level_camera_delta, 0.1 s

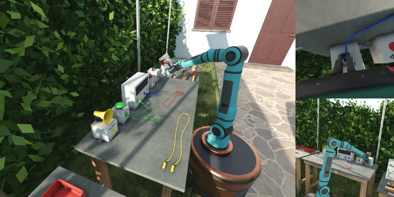R 157 560 1420, -73 63 28, -36 0 -93, 12. Camera 618, 1 51 86, 100 -1 0

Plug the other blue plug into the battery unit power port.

R491499503500500500489
